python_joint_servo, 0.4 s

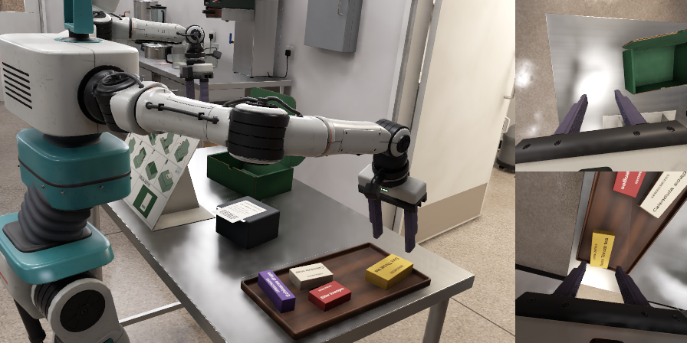R joints 109 83 -118 79 -83 61 -8, 496 -583 100, 36 2 -93, -5 100 0, 67. L joints 109 36 -112 65 -64 84 -154, 578 260 183, 0 -14 -99, 1 -99 14, 62. Torso joints 386. Base. Camera -368 -1053 573, 65 68 -34, 74 -67 7
right.servo_j([1.909, 1.442, -2.055, 1.384, -1.449, 1.066, -0.139])
right.gripper.move(0.067)
left.servo_j([1.903, 0.631, -1.957, 1.141, -1.126, 1.459, -2.694])
left.gripper.move(0.062)
torso.move(0.386)
base.move(0.000, 0.000, 0.000)

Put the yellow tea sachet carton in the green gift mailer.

right.servo_j([1.762, 1.399, -2.092, 1.330, -1.387, 0.892, -0.180])
left.servo_j([1.904, 0.632, -1.958, 1.143, -1.126, 1.459, -2.693])
